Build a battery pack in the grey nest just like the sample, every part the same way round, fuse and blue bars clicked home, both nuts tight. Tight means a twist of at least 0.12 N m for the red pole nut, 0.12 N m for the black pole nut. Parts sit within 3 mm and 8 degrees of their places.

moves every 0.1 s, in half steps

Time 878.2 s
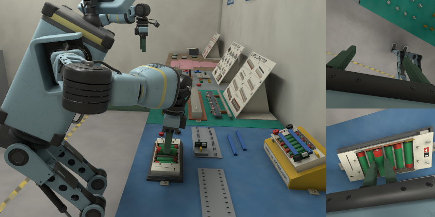C519 R504604446488599501508500600017e459539389 L471551650500600500516500401110e399513669

hold
hold
R500498500
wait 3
R500502500
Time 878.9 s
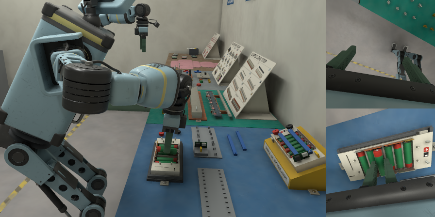C519 R504604446488599501509500600017e459539389 L472551650500600500516500401110e399513669

R500506500
R500510500
R498510499
R500510500
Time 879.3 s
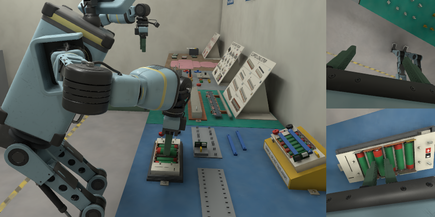C519 R503606446488599501509500600017e459539389 L472551650500600500516500401110e399513669

R502510501
R502510501499502498500
R500510500498500491500
R498506499500500487500
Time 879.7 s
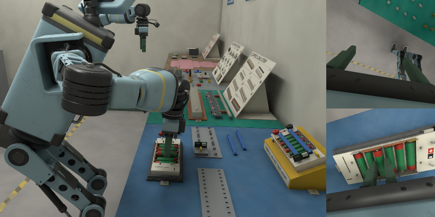C519 R504608446493600500509500600017e459540389 L472551650500600500516500401110e399513669

R498500501501500484500
R498500501500500485500
hold
hold
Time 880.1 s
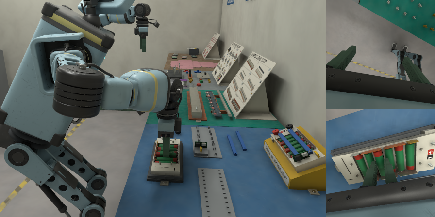C519 R503608446500600500509500600017e455540387 L471551650500600500516500401110e399513669

hold
R502500501500500500510
R500500500500500500504
R500500500
hold
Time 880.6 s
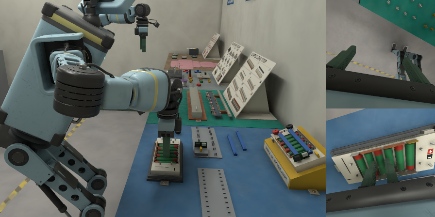C519 R503608446500600500509500600021e455540387 L471551650500600500516500401110e399513669

hold
hold
R500492500
R505482504
